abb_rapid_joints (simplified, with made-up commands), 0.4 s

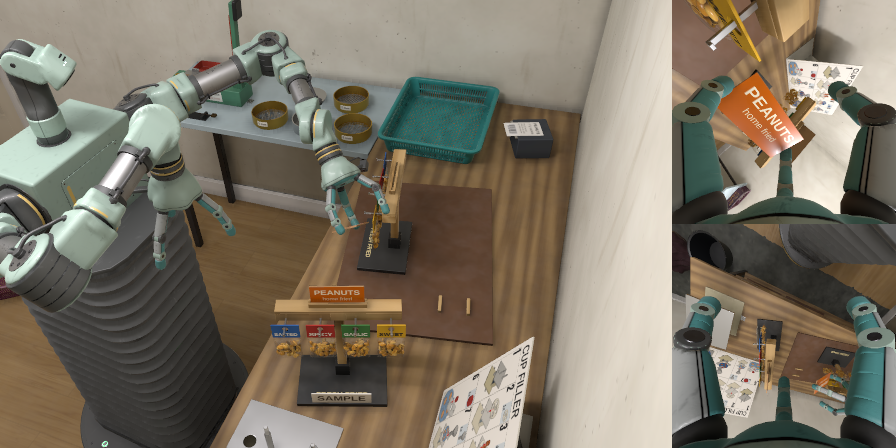R joints 112 21 -74 108 -111 133 135, 379 -55 1183, 0 0 -100, 0 100 0, 142, tips 0 -82 147, 71 41 147, -71 41 147. L joints 110 61 -119 110 84 -33 -94, 597 253 1034, 63 -42 -65, 77 43 47, 117, tips 0 63 149, 62 -32 148, -60 -31 148. Torso joints 374. Base. Camera 1030 -660 1950, -35 65 -68, 90 43 -5
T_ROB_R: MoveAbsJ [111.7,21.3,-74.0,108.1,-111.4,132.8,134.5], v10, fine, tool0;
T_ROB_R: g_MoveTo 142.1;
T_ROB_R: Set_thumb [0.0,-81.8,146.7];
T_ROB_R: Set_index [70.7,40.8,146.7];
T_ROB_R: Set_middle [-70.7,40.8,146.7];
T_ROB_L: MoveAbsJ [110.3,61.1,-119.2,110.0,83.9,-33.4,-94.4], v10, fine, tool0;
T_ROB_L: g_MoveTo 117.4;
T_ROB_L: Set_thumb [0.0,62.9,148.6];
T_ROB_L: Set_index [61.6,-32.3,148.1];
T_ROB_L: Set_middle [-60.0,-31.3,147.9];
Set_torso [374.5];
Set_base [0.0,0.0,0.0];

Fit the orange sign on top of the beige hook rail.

T_ROB_L: MoveAbsJ [109.5,60.7,-119.3,107.5,85.9,-32.1,-98.1], v30, fine, tool0;
T_ROB_L: g_MoveTo 102.7;
T_ROB_L: Set_thumb [0.0,62.7,148.6];
T_ROB_L: Set_index [52.5,-30.1,149.3];
T_ROB_L: Set_middle [-50.4,-29.2,149.2];
Set_base [-0.2,0.1,0.0];
